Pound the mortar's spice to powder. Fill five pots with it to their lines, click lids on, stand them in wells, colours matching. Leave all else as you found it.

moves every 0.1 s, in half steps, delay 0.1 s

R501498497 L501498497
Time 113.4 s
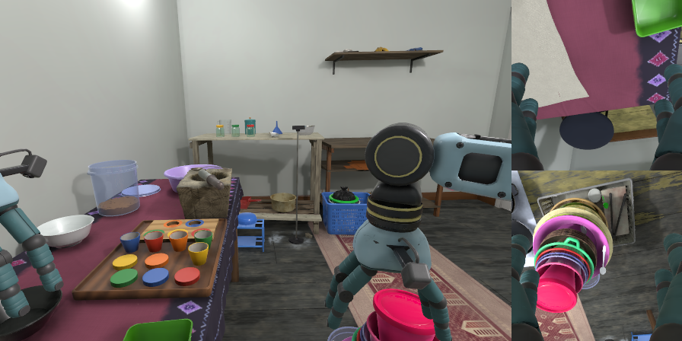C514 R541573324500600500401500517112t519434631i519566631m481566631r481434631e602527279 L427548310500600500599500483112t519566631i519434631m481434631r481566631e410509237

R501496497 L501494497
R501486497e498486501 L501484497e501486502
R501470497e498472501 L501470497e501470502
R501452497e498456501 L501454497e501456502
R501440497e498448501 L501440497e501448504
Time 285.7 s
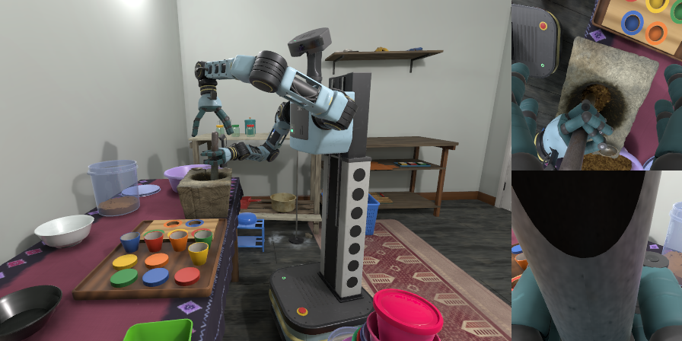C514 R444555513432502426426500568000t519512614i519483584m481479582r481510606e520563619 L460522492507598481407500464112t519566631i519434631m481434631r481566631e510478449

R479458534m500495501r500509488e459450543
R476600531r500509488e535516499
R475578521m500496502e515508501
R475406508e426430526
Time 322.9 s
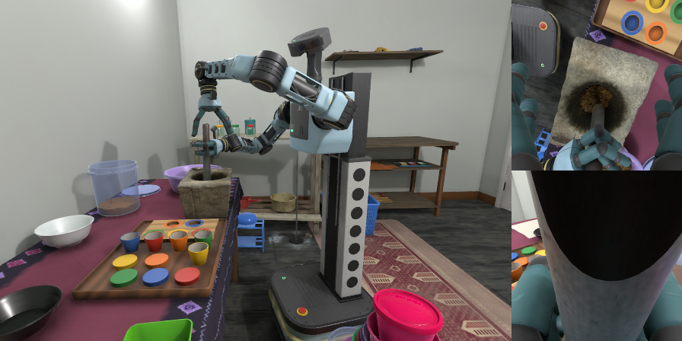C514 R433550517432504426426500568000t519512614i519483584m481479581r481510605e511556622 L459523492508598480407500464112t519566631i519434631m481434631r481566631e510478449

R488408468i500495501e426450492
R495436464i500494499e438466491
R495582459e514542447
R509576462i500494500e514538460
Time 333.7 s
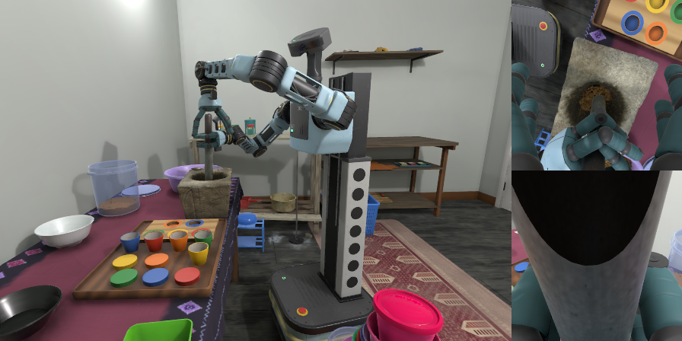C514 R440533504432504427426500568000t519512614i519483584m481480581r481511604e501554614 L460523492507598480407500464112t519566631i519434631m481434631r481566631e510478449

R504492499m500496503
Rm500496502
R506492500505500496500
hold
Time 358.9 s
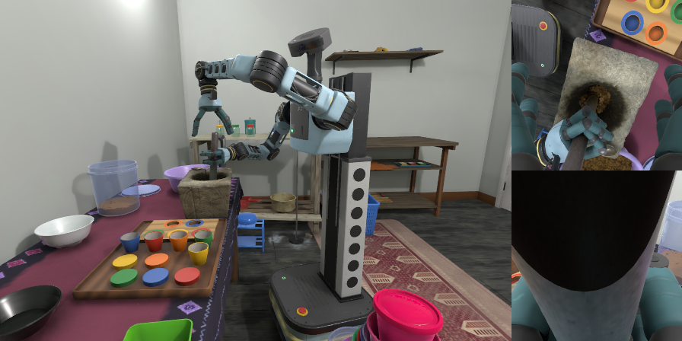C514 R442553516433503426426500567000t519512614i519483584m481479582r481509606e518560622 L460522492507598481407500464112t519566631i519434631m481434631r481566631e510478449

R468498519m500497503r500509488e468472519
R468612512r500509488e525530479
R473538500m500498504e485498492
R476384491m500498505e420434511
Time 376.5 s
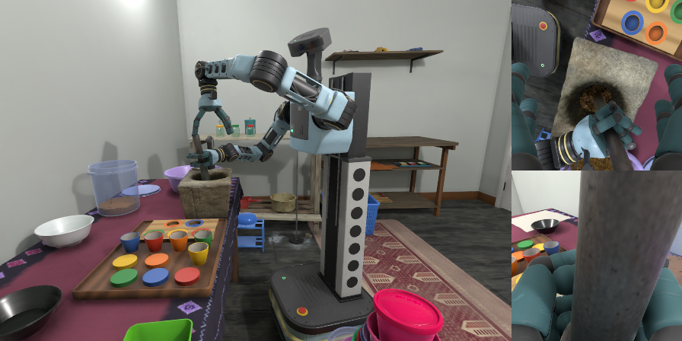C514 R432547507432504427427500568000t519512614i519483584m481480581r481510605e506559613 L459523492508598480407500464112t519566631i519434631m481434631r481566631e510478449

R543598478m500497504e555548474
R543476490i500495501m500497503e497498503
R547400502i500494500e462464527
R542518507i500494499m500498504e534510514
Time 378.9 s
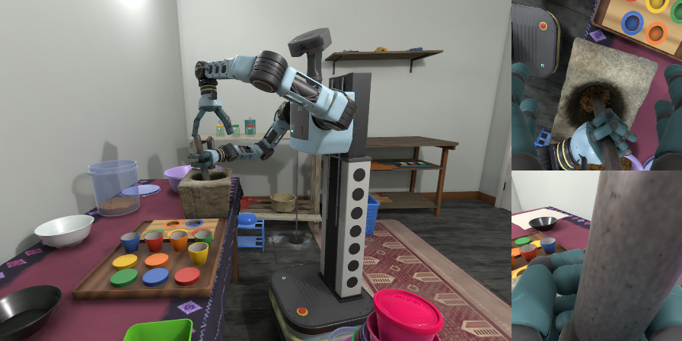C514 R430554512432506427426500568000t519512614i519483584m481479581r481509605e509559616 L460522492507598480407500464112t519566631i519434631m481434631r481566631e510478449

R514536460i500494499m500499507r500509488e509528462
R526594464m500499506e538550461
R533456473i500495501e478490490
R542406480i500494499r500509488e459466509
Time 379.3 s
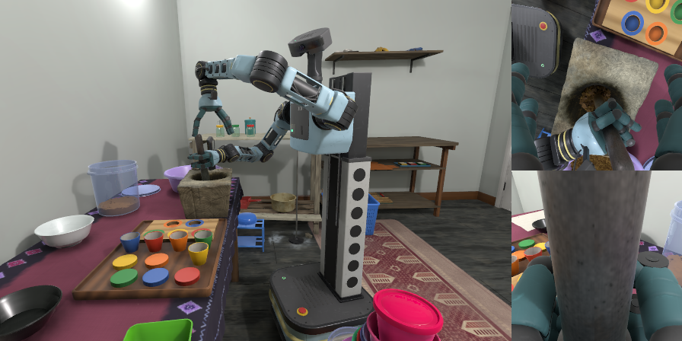C514 R433554506432506427427500568000t519512614i519483584m481480581r481510605e508561612 L460522492507598480407500464112t519566631i519434631m481434631r481566631e510478449

R541538483m500499506e536526488
R548594493m500498505e565544492
R544454507i500495501e492484520
R543404518i500496501m500497504r500508488e465456541
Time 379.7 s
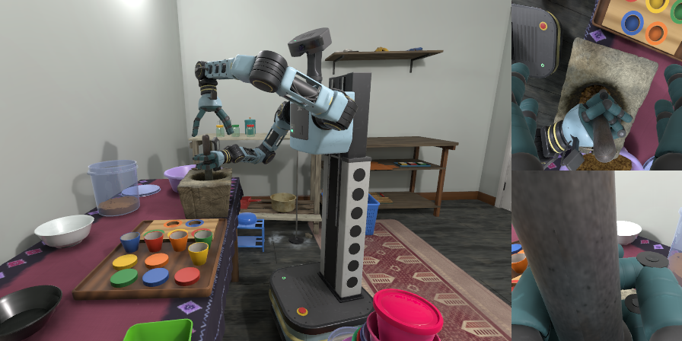C514 R439554505432506427427500568000t519512614i519483584m481480581r481511604e512563612 L460522492507598480407500464112t519566631i519434631m481434631r481566631e510478449

R536540522e545512521
R534596527m500497503e568524522
R524454534m500496503e487462544
R517402539m500496502e456436558
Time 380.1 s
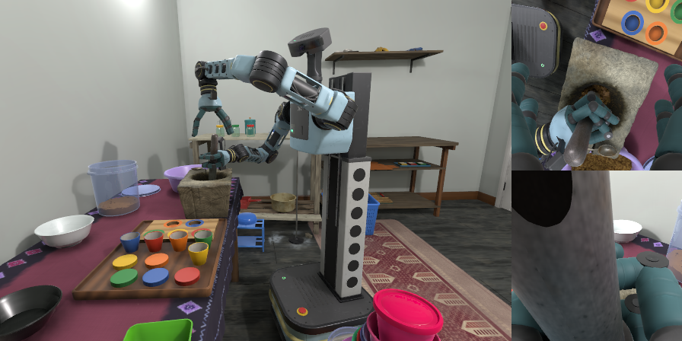C514 R444554509432505427427500568000t519512614i519483584m481480581r481511604e516562616 L460522492507598481407500464112t519566631i519434631m481434631r481566631e510478449

R503530541e527492531
R502610537m500495501e564520515
R491490532e488466535
R486386530e424414552
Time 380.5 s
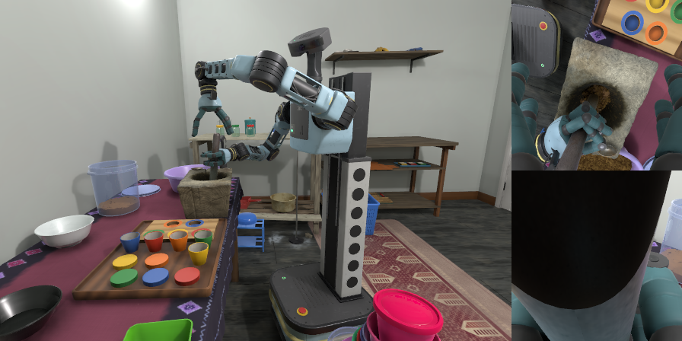C514 R444554514432504426426500568000t519512614i519483584m481479582r481509606e518560621 L460522492507598481407500464112t519566631i519434631m481434631r481566631e510477449

R472488530m500495501r500509488e475468527
R473612526r500509488e540528487
R474554510m500496502e502504499
R477384501m500496503r500509488e419424522
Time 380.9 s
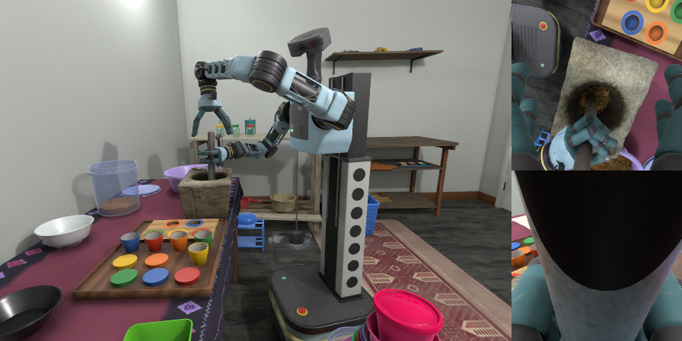C514 R438555518433504426426500568000t519512614i519483584m481479582r481509607e517559623 L460522492507598480407500464112t519566631i519434631m481434631r481566631e510477449

R482326497m500497503r500509488e395400532
R494350500r500509488e420414526
R508426499m500498505e460452513
R510464499e481478506
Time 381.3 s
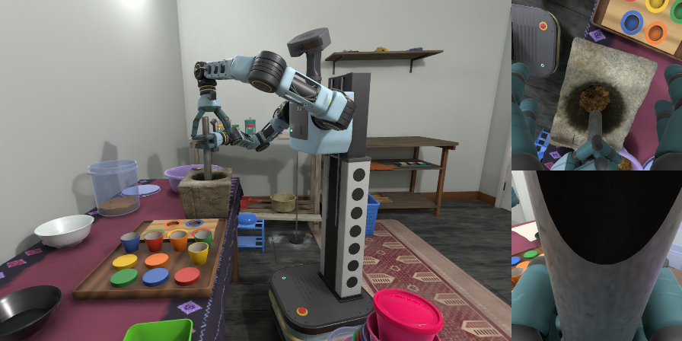C514 R435534518432505427427500568000t519512614i519483584m481479581r481509606e505547626 L459523492508598480407500464112t519566631i519434631m481434631r481566631e510478449

R506482498m500499506e487486504
Re489488504
Re490488503
Rm500500507r500509488e490488503
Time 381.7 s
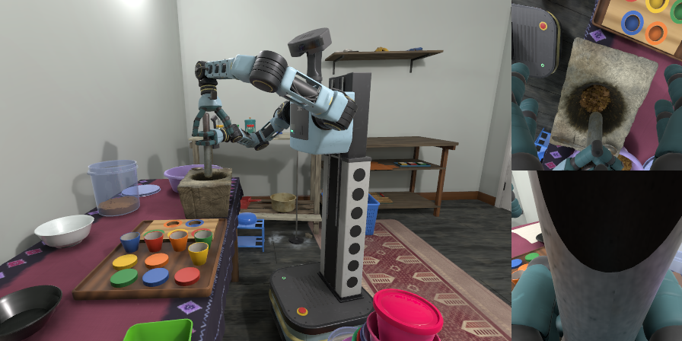C514 R435533518432504427427500568000t519512614i519483584m481479581r481509606e504547626 L459523492508598480407500464112t519566631i519434631m481434631r481566631e510478449

R506494498e490488503
R501536497e507510496
R483660493m500499506e556576465
R475718487r500509488e573602441
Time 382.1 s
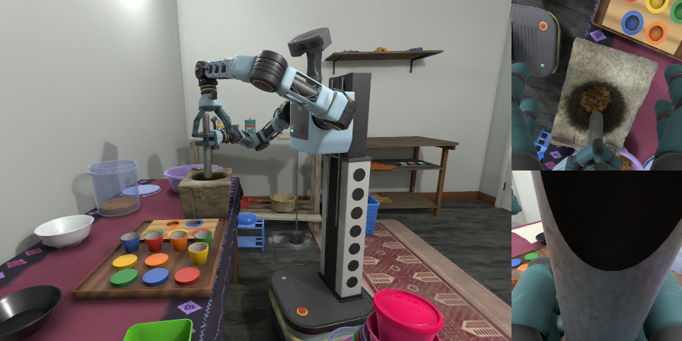C514 R434540518432504427426500568000t519512614i519483584m481480581r481510605e507551625 L460522492507598480407500464112t519566631i519434631m481434631r481566631e510477449

R480574477m500498505e501530470
R492402469e422442500
R495464464i500494499m500498504e451478486
R498600461m500497504e521546447
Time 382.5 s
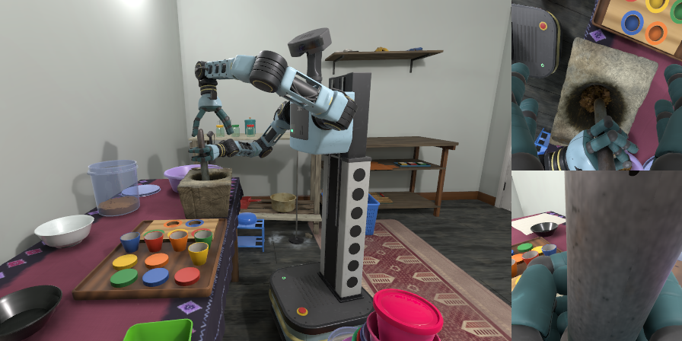C514 R430544513432503427426500568000t519512614i519483584m481480581r481510605e505554619 L459523492508598480407500464112t519566631i519434631m481434631r481566631e510478449

R509548462i500495501m500497503e502526466
R522402464e441458492
R529456466i500494499e472488492
R535592466r500509488e547550462
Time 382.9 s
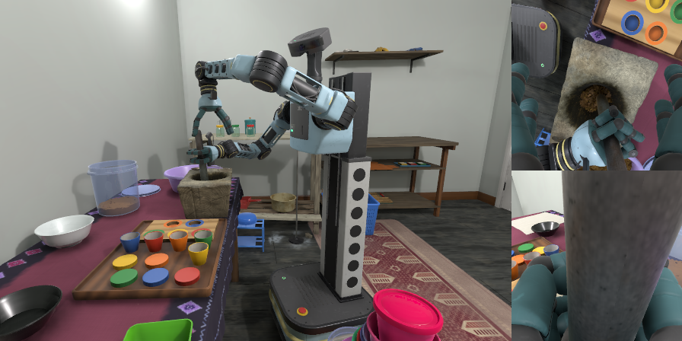C514 R432544507432504427427500568000t519512614i519483584m481480581r481510605e504556615 L459523492508598480407500464112t519566631i519434631m481434631r481566631e510478449

R541546476i500494500e525528486
R547402489i500495501m500496502e458460513
R544460499i500494499m500498504e492484520
R545596502e570540496
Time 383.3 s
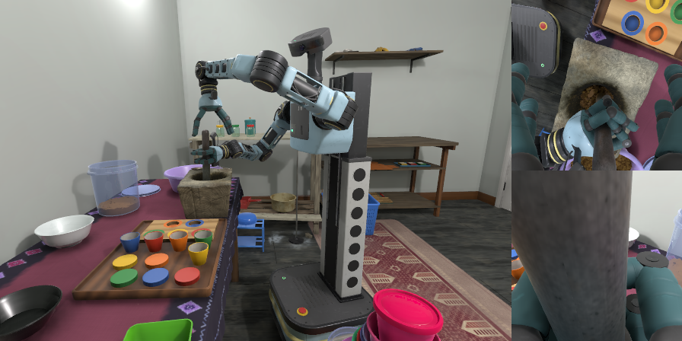C514 R437545505432504427427500568000t519512614i519483584m481480581r481511605e506558613 L459523492508598480407500464112t519566631i519434631m481434631r481566631e510478449

R542544514i500495501m500497504e538514519
R540394525m500497503e462448544
R531448532i500496501m500496502e488466548
R527596533e573526517
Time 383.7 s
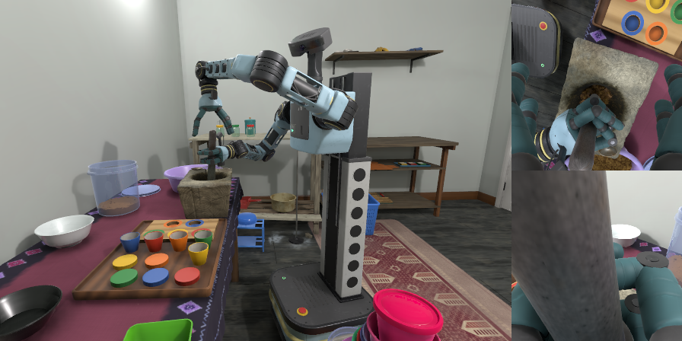C514 R443544508432504427427500568000t519512614i519483584m481480581r481511604e509558617 L459523492508598481407500464112t519566631i519434631m481434631r481566631e510478449

R517566534m500495501e546506531
R508400537e452428553
R494424540m500495500e455434555
R489574537r500509488e542512512
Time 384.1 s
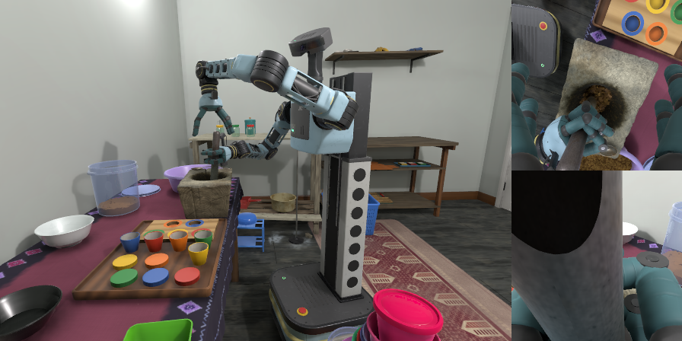C514 R444544514432504427427500568000t519512614i519483584m481480581r481510605e512556623 L460523492508598481407500464112t519566631i519434631m481434631r481566631e510478449

R489612531e557532501
R484458522e473462526
R477390520m500495501r500509488e423418542
R464512518r500509488e480484509
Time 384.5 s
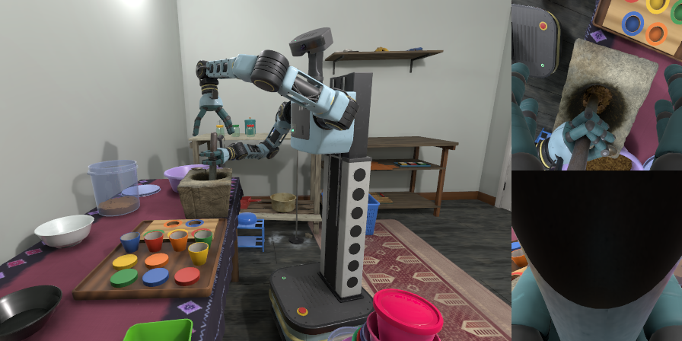C514 R440547517432503427427500568000t519512614i519483584m481479581r481509606e514555625 L460523491507598481407500464112t519566631i519434631m481434631r481566631e510478449

R468610510r500509488e524532476
R473518496m500496502e477492493
R478380484m500496503r500509488e418436507
R474462477i500494499m500497504e458488482
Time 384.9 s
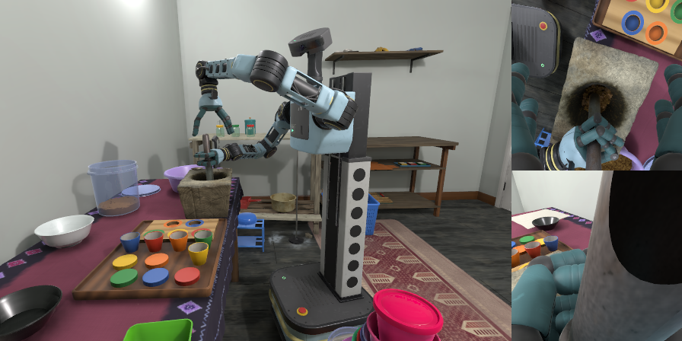C514 R434549518432504427427500568000t519512614i519483584m481479581r481509606e511555623 L460522492507598480407500464112t519566631i519434631m481434631r481566631e510478449

R476602472m500498504e523554442
R489546466i500495500m500498505e498532461
R500402462i500495501m500499506e434464485
R505456458i500494499r500509488e462490479
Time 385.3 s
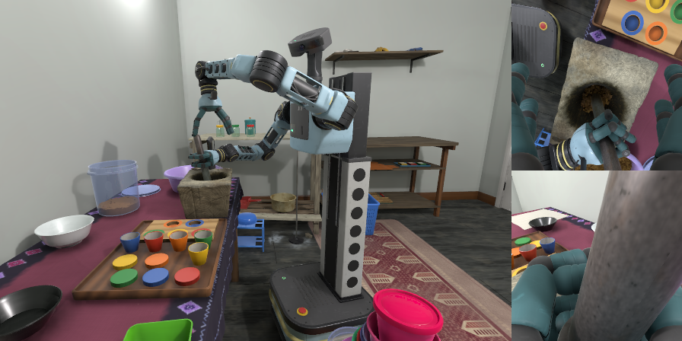C514 R430550513432505427427500568000t519512614i519483584m481479581r481509606e509558617 L460523492507598480407500464112t519566631i519434631m481434631r481566631e510478449

R511592456m500500507e530546448
R522546464i500495501e511528469
R534402470r500509488e453468496
R538456475i500494499m500499506r500509488e485492499
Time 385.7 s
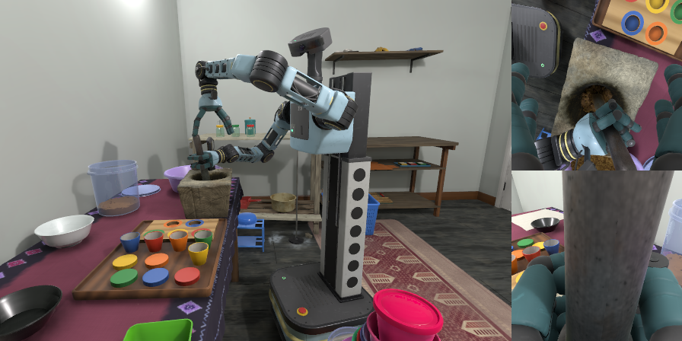C514 R432550507432505427427500568000t519512614i519483584m481480581r481510605e508560612 L460523492507598480407500464112t519566631i519434631m481434631r481566631e510478449

R544592480e561546474
R545546490i500494500m500498505e535526497
R547398504i500495501m500498504e464464524
R542456512i500494499r500508488e495484531
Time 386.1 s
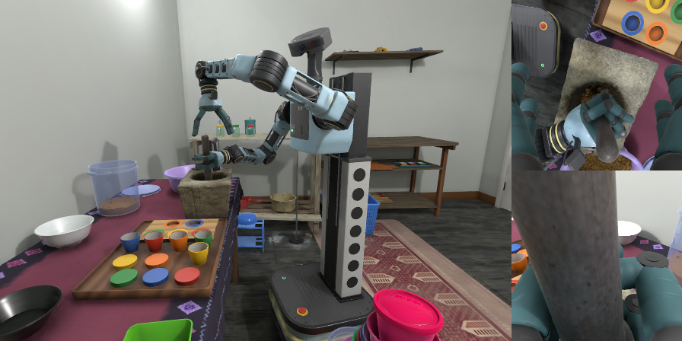C514 R439550505432505427427500568000t519512614i519483584m481480581r481511604e511563611 L460522492507598481407500464112t519566631i519434631m481434631r481566631e510478449

R542592518i500495501m500497504e575530510
R536546526m500497503e540506531
R529398533i500496501m500496502e456442552
R518456536e485462551
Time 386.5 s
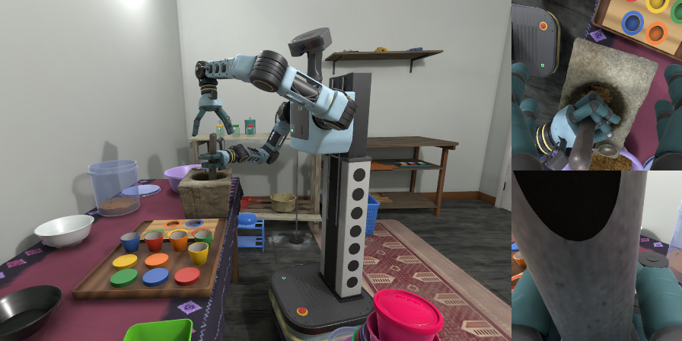C514 R444550509432505427427500568000t519512614i519483584m481480581r481511604e515562616 L460522492507598481407500464112t519566631i519434631m481434631r481566631e510478449

R512596538m500495501e566518516
R503566537e539500529
R495390535m500495500e439424551
R493326530m500495500r500509488e395392559
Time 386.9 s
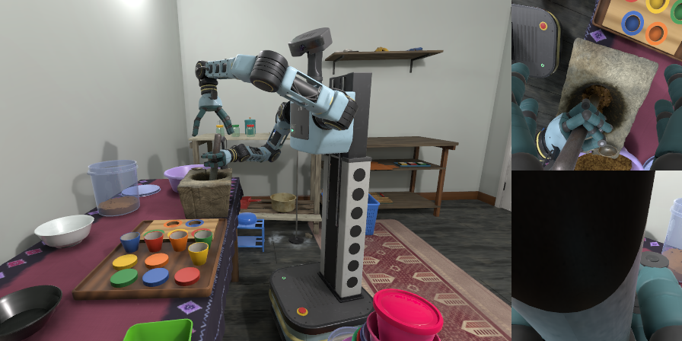C514 R444551514432504427427500568000t519512614i519483584m481479581r481510605e517560621 L460522491507598481407500464112t519566631i519434631m481434631r481566631e510478449

R499352517r500509488e411410543
Re454450521
R508468499m500496502
R508484498
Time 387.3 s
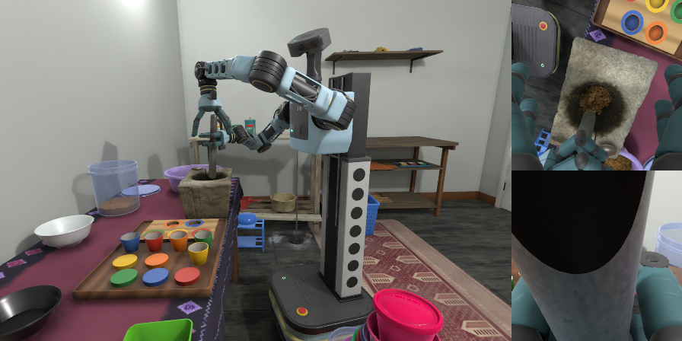C514 R443533517432504427427500568000t519512614i519483584m481479581r481510605e507550626 L460523492507598480407500464112t519566631i519434631m481434631r481566631e510478449

Rm500496503
R504494499505500496500m500497503
hold
Rm500497504
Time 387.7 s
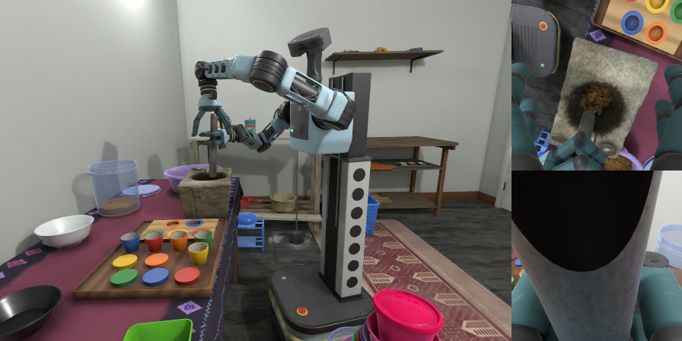C514 R443533516432504427426500568000t519512614i519483584m481479581r481510605e507550626 L459523492508598480407500464112t519566631i519434631m481434631r481566631e510478449

hold
R499544503m500498504
R487666511503500497500m500498505e581568482
R480720517e605588468
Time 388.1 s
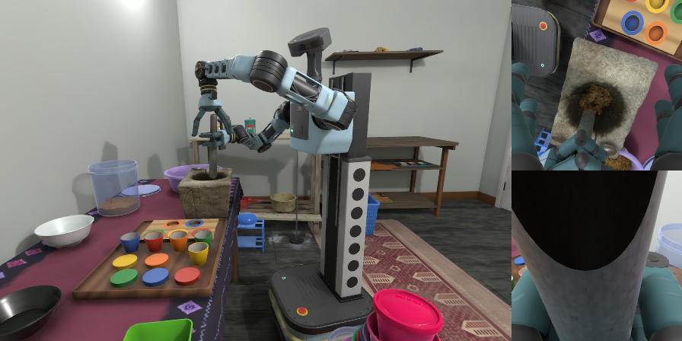C514 R442540517432504427426500568000t519512614i519483584m481479581r481510605e511553625 L460523492507598480407500464112t519566631i519434631m481434631r481566631e510478449

R479580513e525518498
R479392507e419422530
R472440503m500498505r500509488e431444522
R466592498r500509488e508524472
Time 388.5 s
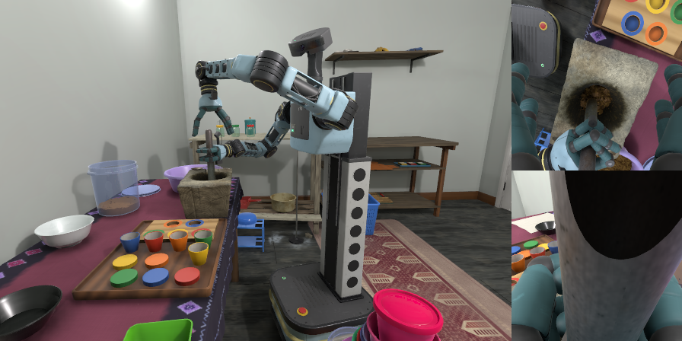C514 R437543518432503427426500568000t519512614i519483584m481479581r481510606e511554625 L459523492508598480407500464112t519566631i519434631m481434631r481566631e510478449

R473590488e506528473
R480420477e430452497
R489386472i500494500e419444503
R488498470i500494499m500499506e479506475
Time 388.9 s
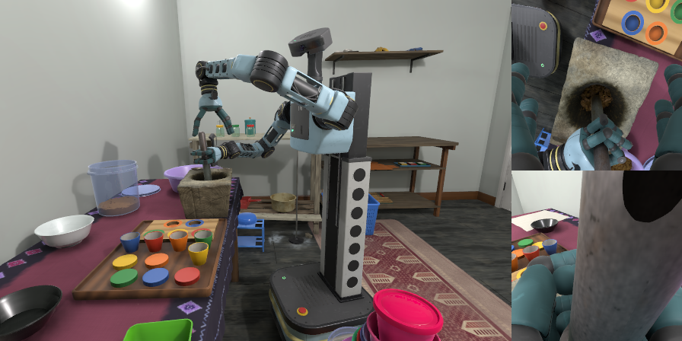C514 R432544515432504427426500568000t519512614i519483584m481479581r481510606e507554621 L459523492508598480407500464112t519566631i519434631m481434631r481566631e510478449

R495656472i500494500e552574439
R501572470i500495501e517538461
R512388467i500496501m500499505r500509488e435454494
R519420462i500494499e452472494
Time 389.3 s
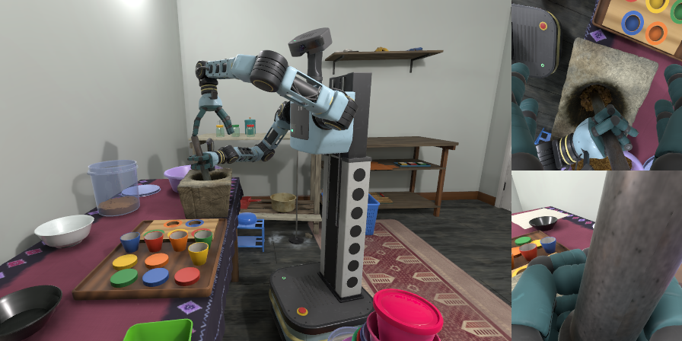C514 R430553511432506427427500568000t519512614i519483584m481480581r481510605e508559615 L460523492507598480407500464112t519566631i519434631m481434631r481566631e510478449

R523570461r500509488e532544456
R534572470e531540473
R542412480i500495501m500497504e461472502
R544430488i500494499m500498504r500508488e475476514
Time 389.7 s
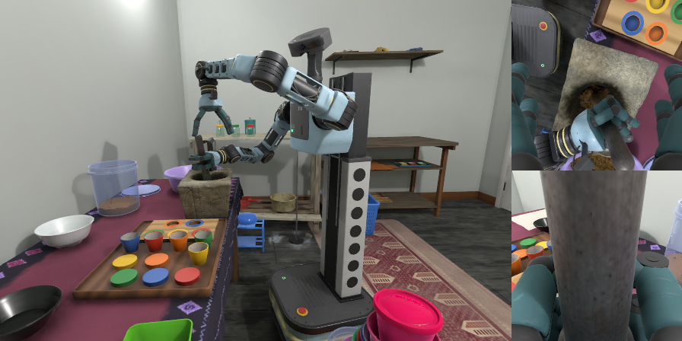C514 R434552505432506427427500568000t519512614i519483584m481480581r481511604e508561612 L460522492507598480407500464112t519566631i519434631m481434631r481566631e510478449

R546578492e561538487
R547572502i500494500m500497503e554530506
R543408516i500495501m500496503e469462533
R537428524i500496501m500496502e477462545
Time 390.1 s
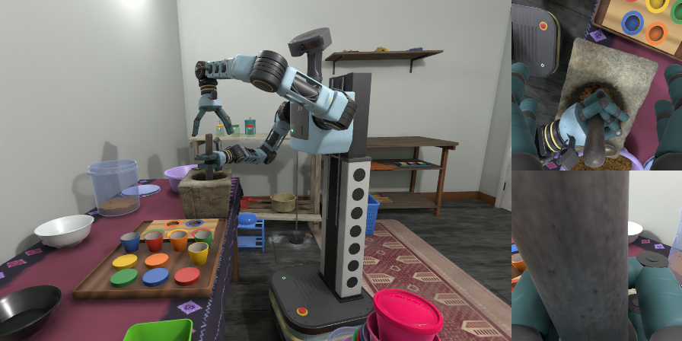C514 R441552505432505427427500568000t519512614i519483584m481480581r481511604e512563613 L460522492507598481407500464112t519566631i519434631m481434631r481566631e510478449

R532576528m500495501e564520517
R527586531e561518527
R518418536i500495501m500495500e464446551
R507414542m500494500e456438560
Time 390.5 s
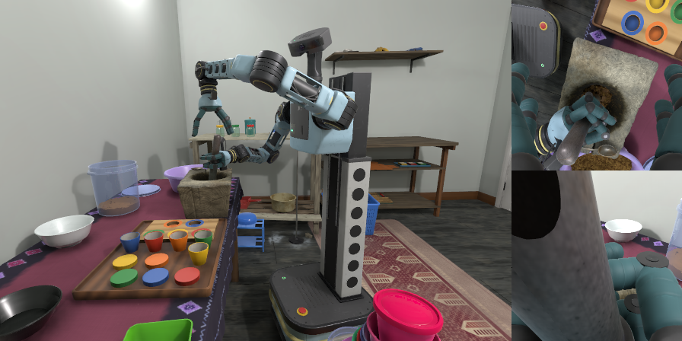C514 R445552510432505427427500568000t519512614i519483584m481480581r481510605e516562618 L460522492507598481407500464112t519566631i519434631m481434631r481566631e510478449

R496560541502500499500i500496501e541504523
R495604535e555516516
R488460527m500495501r500509488e469454535
R483390524507500496500m500496502r500509488e421414549
